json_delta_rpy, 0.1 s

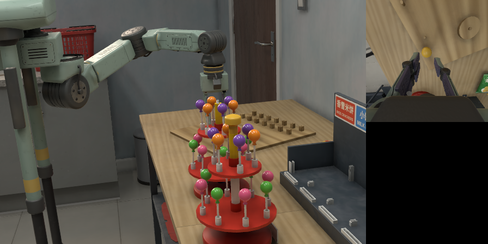R 690 -52 114, 0 1 -100, 99 -10 0, 34. Base. Camera 358 -1520 544, 14 95 -28, 98 -17 -6

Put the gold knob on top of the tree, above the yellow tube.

{"arm": {"position": {"x": 0.0, "y": 0.0, "z": -6.7}, "rotation": {"roll": -0.1, "pitch": -0.1, "yaw": 0.3}}}
